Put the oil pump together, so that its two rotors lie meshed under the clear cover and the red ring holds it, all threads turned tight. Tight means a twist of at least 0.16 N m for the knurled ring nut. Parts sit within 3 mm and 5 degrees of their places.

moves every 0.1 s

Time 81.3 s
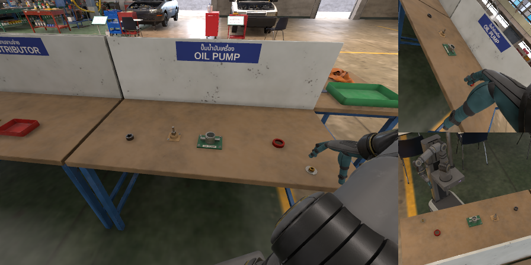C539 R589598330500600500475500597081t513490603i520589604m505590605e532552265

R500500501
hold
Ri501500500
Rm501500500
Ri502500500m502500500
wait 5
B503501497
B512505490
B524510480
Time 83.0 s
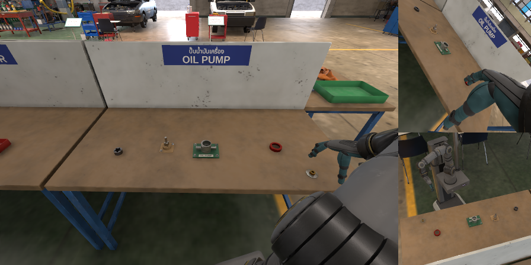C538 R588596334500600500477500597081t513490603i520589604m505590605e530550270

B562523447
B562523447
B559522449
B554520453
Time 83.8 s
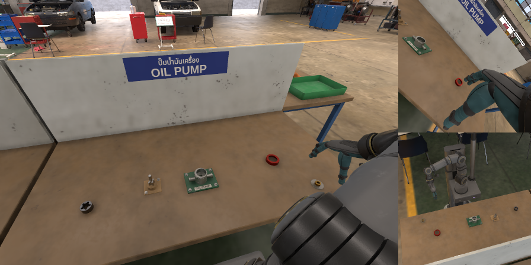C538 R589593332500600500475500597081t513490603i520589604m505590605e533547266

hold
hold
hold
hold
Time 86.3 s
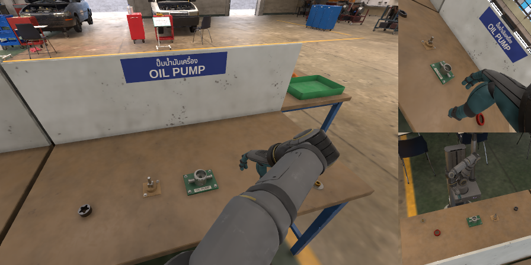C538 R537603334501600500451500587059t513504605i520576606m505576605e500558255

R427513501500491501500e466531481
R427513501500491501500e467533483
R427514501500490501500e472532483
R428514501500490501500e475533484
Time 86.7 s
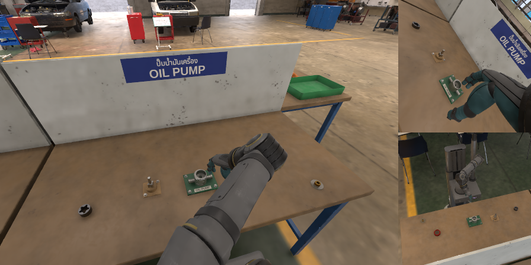C538 R514607334500600500443500582062t513502605i520576606m505576605e490568249

R428514501499490501500e480530484
R427513501500490501500e484529485
R427513501500490501500e488525486
R427513501500490501500e491521488
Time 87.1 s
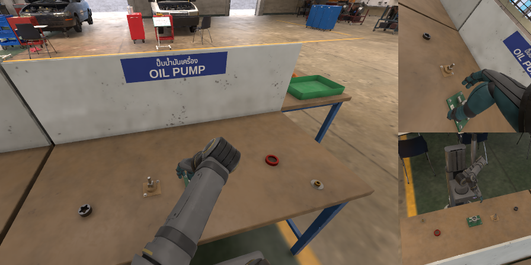C538 R491611334501600500434500575062t513502605i520576606m505576605e484578244

R427513501500490501500e494516491
R426513501500490501500e496511494
R426513501500490501500e496509497
R426513501500490501500e495507502
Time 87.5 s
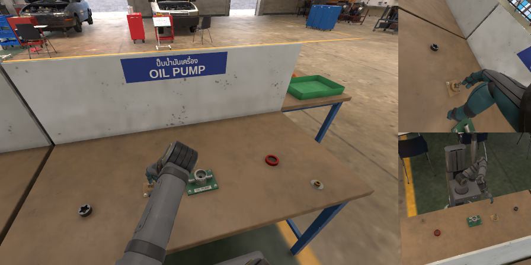C538 R468616333501600500426501568062t513502605i520576606m505576605e482582241

R426512501500490501500e493507506
R426512501500490501500e491508510
R426512501500490501500e490508513
R426512501500490501500e488509517
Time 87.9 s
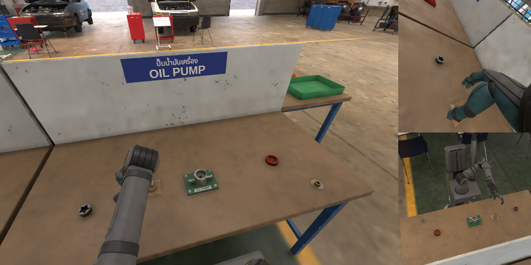C538 R444620333501600500420501560062t513502605i520576606m505576605e479585244

R426512501500490501500e488507522
R427512501500490501500e491501525
R426512501500490502500
R427514500500490502500
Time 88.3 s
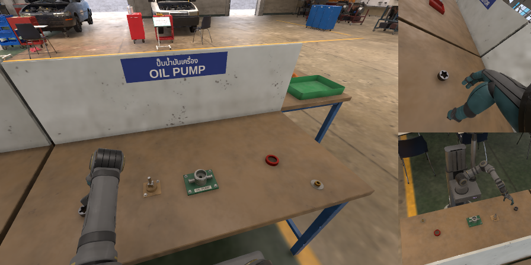C538 R421625333502600500414502551062t513502605i520576606m505576605e476587251

R429519500500490502500
R440527501500491502500e490512532
R456534501500492502500e492510527
R473533501500494502500e496505518
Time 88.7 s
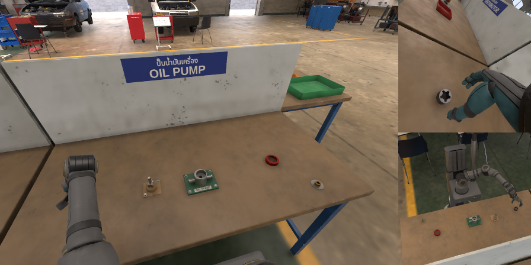C538 R401633333502600499409502542062t513502605i520576606m505576605e472591262

R486527501500495502500e498502511
R494518501e500500505
Re500499503
hold
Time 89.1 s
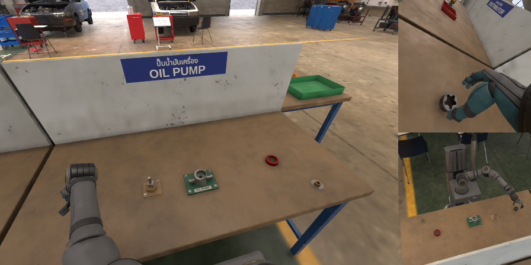C538 R398641333500600500408500538062t513502605i520576606m505576605e471591264

hold
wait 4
R501498501
hold
hold
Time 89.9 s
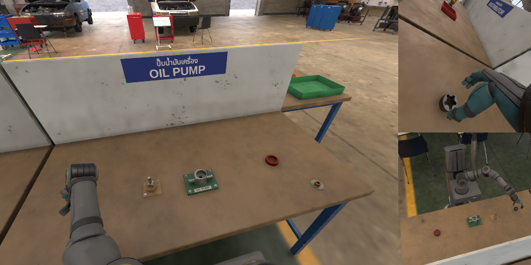C538 R398641333500600500408500538062t513502605i520576606m505576605e471591264

hold
R501500500t500499500i500502500m500499500
R502504500t500503500i500497500m500495500
R502510499
R503516499i500497500m500495500
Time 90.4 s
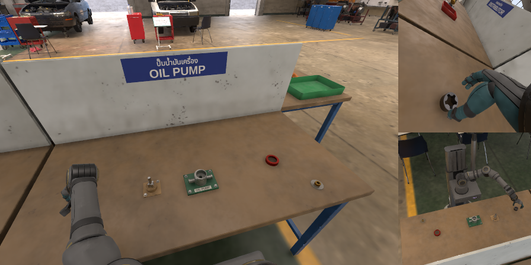C538 R398642333500600499408500538057t513504605i520575606m505573605e471591264

R503519499t500503500i500497500m500495500
R503519500t500503500m500495500
R502518500t500503500i500497500m500495500e499503500
R502514500t500503500i500497500m500495500e500499501
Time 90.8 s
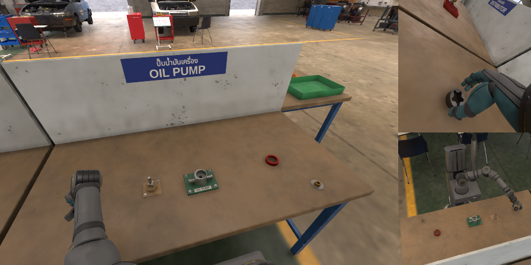C538 R398648332500600500408500538050t513507605i520572606m505567605e471593263

R501510500t500503500m500495500e501496502
Rt500503500i500497500m500495500e501496502
Rt500503500i500496500m500495500
R501500501t500504500m500501500
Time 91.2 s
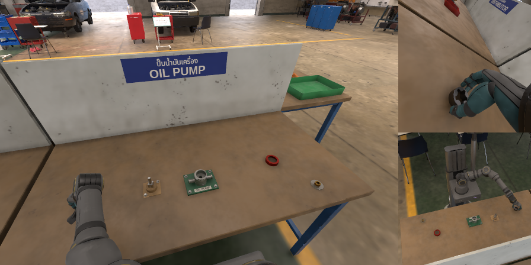C538 R398651332500600499408500538042t513510605i520568606m505562605e471592264

Rt500504500i500495500m500502500
Rt499500500i500495500
Ri500494500
Ri500493500
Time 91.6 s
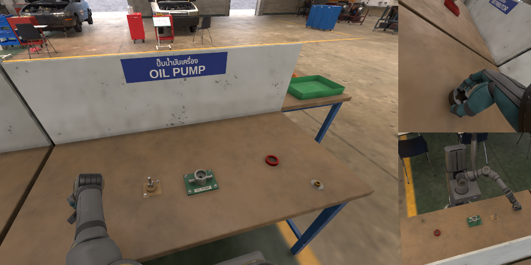C538 R399651332500600500408500538039t513512605i520562606m505563605e471592264

Rt500501500i500498500m500499500
Rt501507499i500497499m500497499
Rt501513498i500496498m500495498
Rt501516497i499493498m500494498
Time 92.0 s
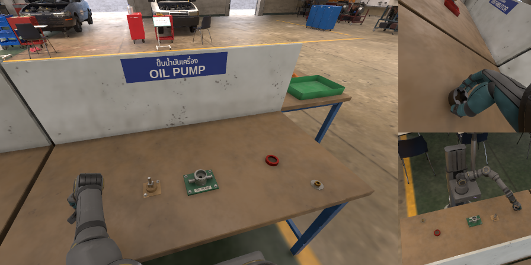C538 R399651332500600500408500538035t513513604i520561605m505561605e471592264

Rt501513498
R501495500t501514498i499491498m500494499
R501489500t501513498
R502478501501498500500
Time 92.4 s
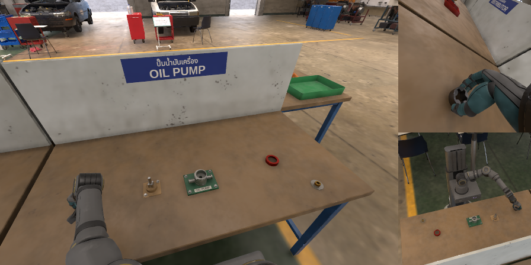C538 R399650332500600499408500538034t513514604i520560605m505561605e471591264

R504465502501496500500
R512455504500494500500
R525450508500492500500
R541455513500490500500
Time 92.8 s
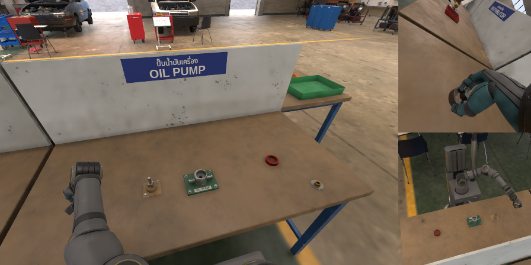C538 R402638333500600500406500533034t513514604i520560605m505561605e474586264

R554468517500488500500
R562481520500488500500
R567491522499488500500
R568496522499488499500
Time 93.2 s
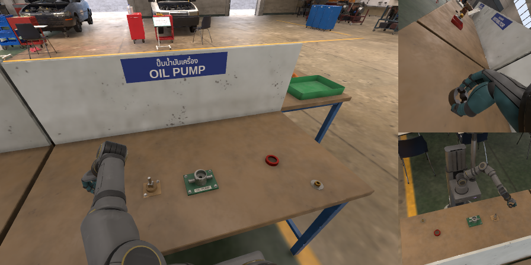C538 R419630339500600501402499521034t513514604i520560605m505561605e479575266

R569499522499488499500e514483516
R569500522500488499500e513486519
R569500522500488500500e512488522
R569499522500488500500
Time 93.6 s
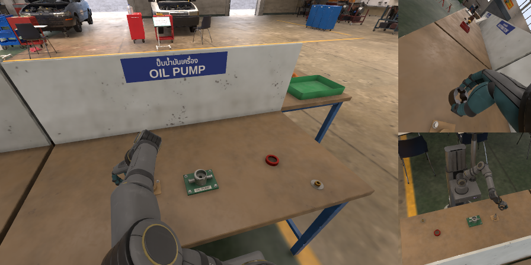C538 R441629346500600500400500507034t513514604i520560605m505561605e484570272

R569499522500488500500
R569499522500488499500
R569499522500488500500
R569499522500488500500
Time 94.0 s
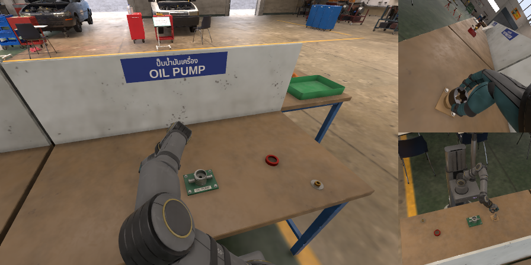C538 R462629353500600501400500494034t513514604i520560605m505561605e488567282

R569499522500489500500
R569499522499489499500
R569499522499489499500
R565500520500489499500
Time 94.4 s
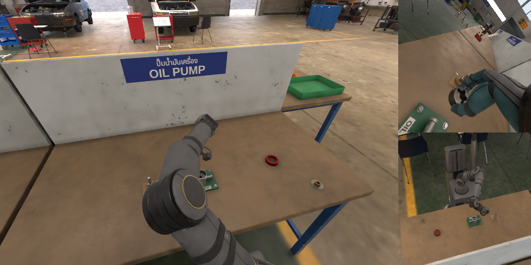C538 R484629361500600500402500481034t513514604i520560605m505561605e493567294

R558500518500490500500e516511536
R546502514500492500500
R533504510500494500500
R520505507500496500500
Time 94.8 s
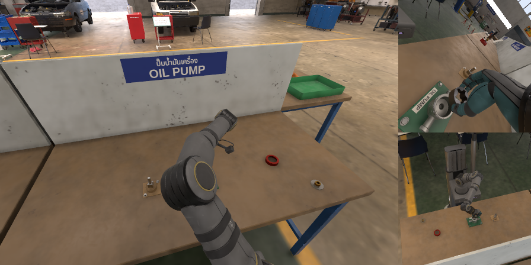C538 R500630366500600500404500472034t513514604i520560605m505561605e498570304

hold
hold
R502500500
hold
hold
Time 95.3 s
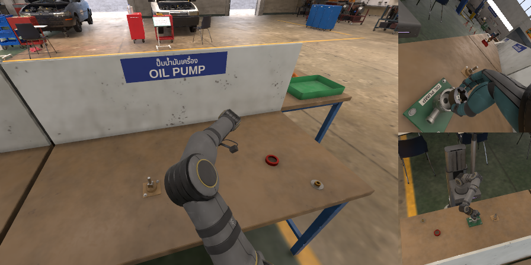C538 R503631367500600500405500470034t513514604i520560605m505561605e499571306

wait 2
R500500500
R500503500501500500500
R500505499502499500500
R500506498
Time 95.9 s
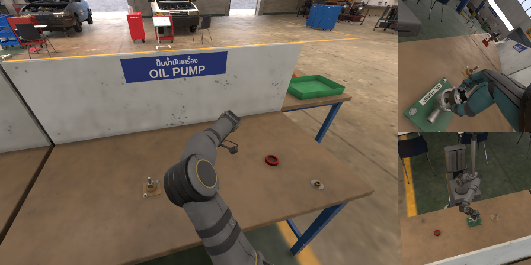C538 R503632366500600501405500470034t513514604i520560605m505561605e498571306

R501506498502499500500
R501507498
R501507499
R500507500
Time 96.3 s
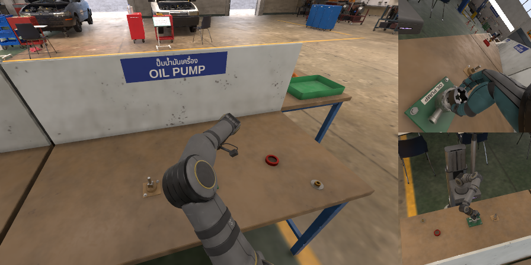C538 R503634366500600503405501469034t513514604i520560605m505561605e498571305

R500507500
R500507500
R501507500
R501507500
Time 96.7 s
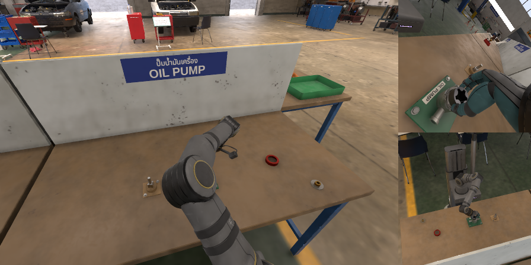C538 R503637366500600503405501469034t513514604i520560605m505561605e497572306

R501507500
R500506500
hold
hold
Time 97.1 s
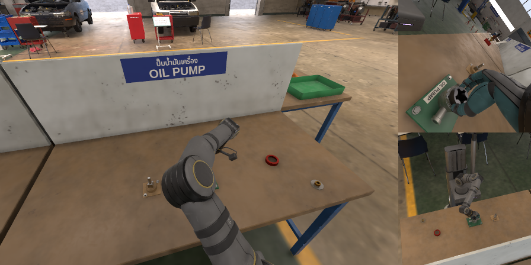C538 R503639366500600503405501469034t513514604i520560605m505561605e497573306

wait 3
R501500500
hold
hold
Rt500507499i499496499m500497499
Rt500499500i500499500m500499500
Ri500501500m500501500
R500498500t500499500i500502500m500502500
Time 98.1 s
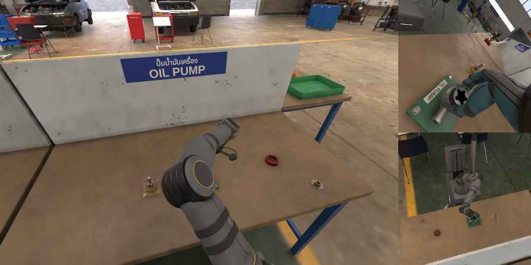C538 R503639366500600503405501469037t513512604i520561605m505561605e497573306

R500490500t500499500i500503500m500503500
R498481500t500498500i500503500m500503500
R486474498t500499500i500505500m500505500
R470473496
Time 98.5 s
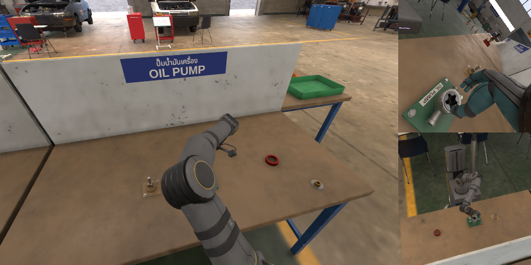C538 R501633365500600503405501469042t512511604i520565605m505566605e497571305

R452479493
R440487492499500500500
R433493490
R430496490
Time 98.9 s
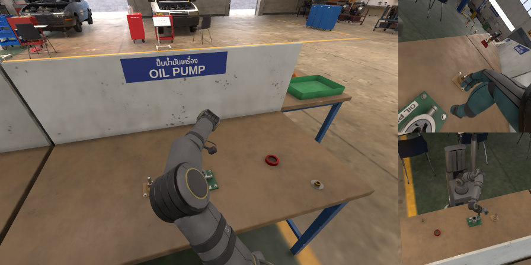C538 R482629363501600502405501469044t512511604i520567605m505567605e494569298

R430498489499500501500
R431498490499500501500
R437501491
R446504492499500500500
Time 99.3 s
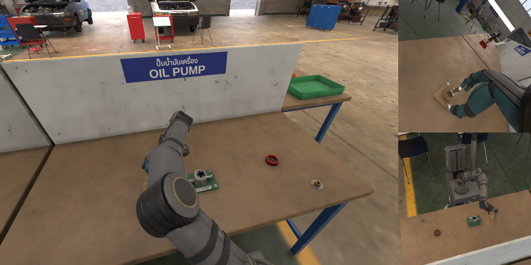C538 R460629359500600501405501469044t512511604i520567605m505567605e489571293

R462508494
R476510496499500501500
hold
R496504500
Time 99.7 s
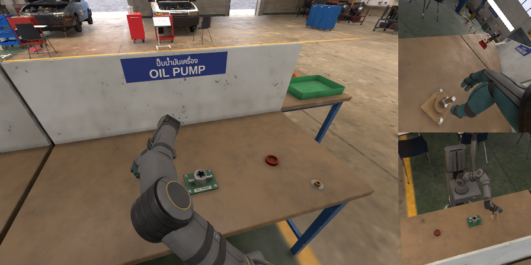C538 R452631358500600500405500469044t512511604i520567605m505567605e486573292

hold
hold
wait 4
R502499501
hold
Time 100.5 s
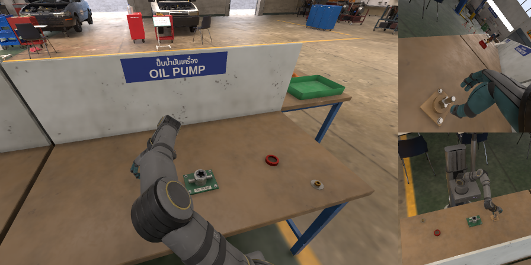C538 R452632358500600500405500469044t512511604i520567605m505567605e486574293

hold
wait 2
R502503499t500506500i500495500m500495500
R503507498
R503512498t500506500i500495500
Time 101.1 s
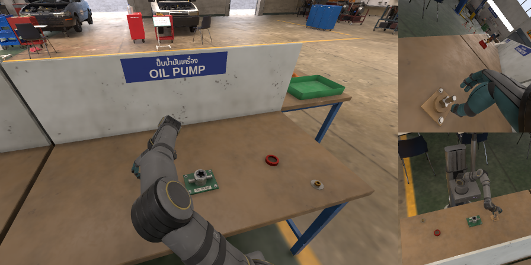C538 R453632358500600500405500469037t513514604i520564605m505564605e486574292

R503515498t500505500i500495500m500496500
R502515499t500504500i500495500m500496500
R502514499t500504500i500495500m500496500
R501511500t500504500i500495500m500496500
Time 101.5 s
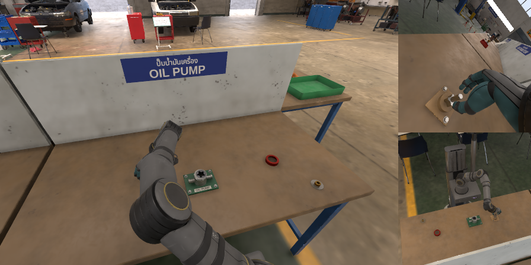C538 R453637357500600500405500469027t513519605i520558605m505559605e485575292

R501508500t500504500i500496500m500496500
Rt500504500i500495500m500496500
Rt500504500i500495500m500496500
Rt500504500i500495500m500496500
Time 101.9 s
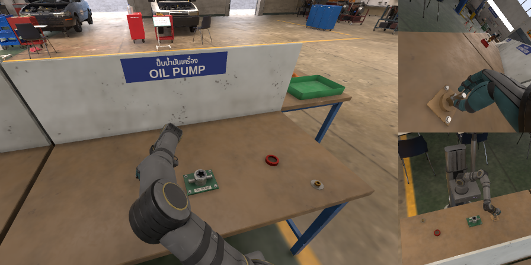C538 R453639357500600500405500469017t513524605i520552605m505555605e485575293

Rt500505500i500495500m500496500
Rt500505500i500495500m500496500
Rt500505500i500495500m500496500
Rt500505500i500495500m500496500
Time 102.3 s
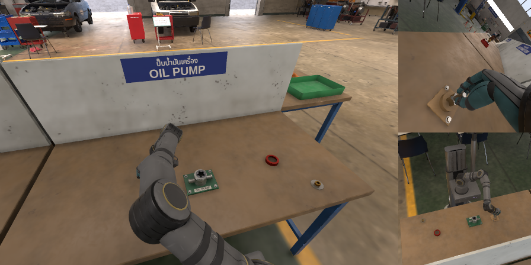C538 R453639357500600500405500469007t513529605i520547606m505550605e485575293

Rt500500499m500495500
Rt500503499i499498499m500499500
Rt500508497i499497498m500498498
Rt501510497
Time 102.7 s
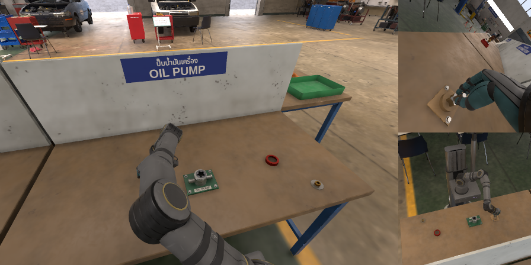C538 R453639357500600500405500469005t513529605i520545605m505548605e485575293

hold
R501498501t501507498m500497499
R501494501
R501488501m500496498
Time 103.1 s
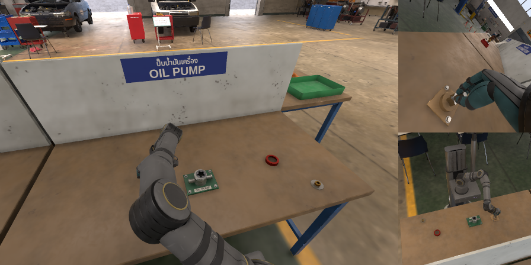C538 R453639357500600500405500469004t513531604i521545605m505550605e485575293

R501480500
R506471501500502500500
R515461502500507500500
R531462505500513500500
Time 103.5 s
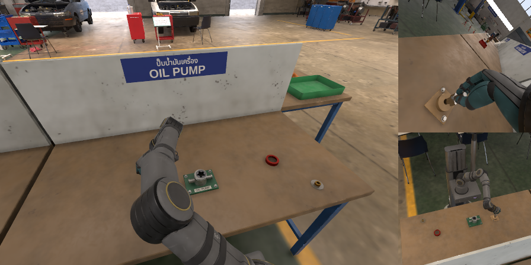C538 R455631358500600500404500471004t513531604i521545605m506550605e487572291

R548472508500517500500e513482491
R562485510500519500500e513485495
R570494511500519500500
R573497512500520500500
